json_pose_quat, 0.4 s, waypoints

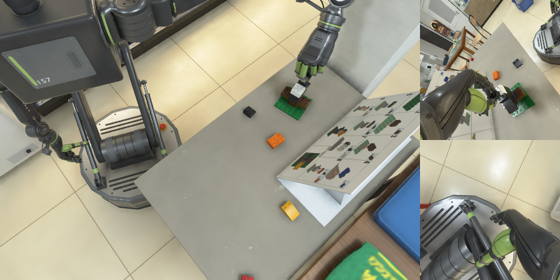R 8 -187 380, 2 78 -63, 27 -61 -74, 96, tips 15 -12 123, 21 106 124, 4 106 125, -13 107 122, -28 104 102. L 219 659 896, 18 10 -98, -56 83 -2, 10, tips 15 -34 124, 24 -59 125, 7 -59 125, -10 -43 56, -22 -42 50. Base. Camera 650 244 1624, -39 10 -92, 29 96 -2
{"right": {"position": [0.008, -0.187, 0.380], "rotation": [0.425, -0.895, -0.121, -0.067], "gripper": 0.096, "thumb": [0.015, -0.012, 0.123], "index": [0.021, 0.106, 0.124], "middle": [0.004, 0.106, 0.125], "ring": [-0.013, 0.107, 0.122], "little": [-0.028, 0.104, 0.102]}, "left": {"position": [0.219, 0.659, 0.896], "rotation": [0.099, -0.291, 0.951, 0.021], "gripper": 0.010, "thumb": [0.015, -0.034, 0.124], "index": [0.024, -0.059, 0.125], "middle": [0.007, -0.059, 0.125], "ring": [-0.010, -0.043, 0.056], "little": [-0.022, -0.042, 0.050]}, "base": [0.000, 0.000, 0.000]}

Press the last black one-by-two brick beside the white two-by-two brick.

{"right": {"position": [0.008, -0.186, 0.380], "rotation": [0.426, -0.894, -0.121, -0.067]}, "left": {"position": [0.218, 0.660, 0.879], "rotation": [0.099, -0.292, 0.951, 0.022], "gripper": 0.000, "thumb": [0.017, -0.052, 0.118], "index": [0.022, -0.050, 0.122], "middle": [0.005, -0.051, 0.121], "ring": [-0.010, -0.042, 0.056], "little": [-0.021, -0.041, 0.051]}}
